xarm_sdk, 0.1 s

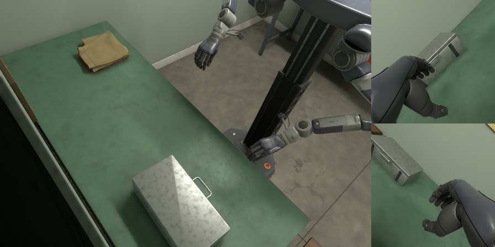R 382 -243 1175, 25 9 -96, 93 26 26, 39, tips 15 20 124, 21 74 125, 4 74 126, -13 74 122, -27 77 109. L 432 200 1000, 33 -11 -94, -88 31 -35, 80, tips 15 1 124, 21 -94 126, 4 -95 125, -13 -94 122, -27 -94 107. Base. Camera 1149 406 2041, -43 -41 -80, -77 63 10
right.set_servo_cartesian([382.3, -242.6, 1174.7, 164.7, -1.1, 105.8])
right.set_gripper_position(347)
right.move_thumb(15.1, 19.8, 124.4)
right.move_index(21.2, 74.0, 125.4)
right.move_middle(3.7, 73.8, 125.7)
right.move_ring(-12.8, 74.5, 121.7)
right.move_little(-27.5, 76.6, 109.1)
left.set_servo_cartesian([431.8, 199.5, 999.8, -159.4, 0.2, -109.4])
left.set_gripper_position(706)
left.move_thumb(14.9, 0.7, 124.2)
left.move_index(21.1, -93.6, 125.7)
left.move_middle(3.7, -94.6, 125.1)
left.move_ring(-12.6, -94.2, 122.0)
left.move_little(-27.1, -94.2, 107.3)
base.move(0.0, 0.0, 0.0)

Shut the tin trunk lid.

right.set_servo_cartesian([385.4, -242.6, 1173.6, 164.9, -1.1, 105.8])
right.set_gripper_position(344)
right.move_thumb(15.1, 19.6, 124.4)
right.move_index(21.2, 74.1, 125.4)
right.move_middle(3.8, 73.0, 125.7)
right.move_ring(-12.7, 73.7, 121.7)
right.move_little(-27.3, 76.3, 109.1)
left.set_servo_cartesian([434.3, 199.5, 998.5, -159.5, 0.2, -109.4])
left.set_gripper_position(708)
left.move_thumb(15.0, 0.9, 124.2)
left.move_index(21.1, -93.8, 125.7)
left.move_middle(3.7, -94.8, 125.1)
left.move_ring(-12.6, -94.4, 122.0)
left.move_little(-27.4, -95.8, 107.1)
base.move(-4.0, 0.0, 0.0)
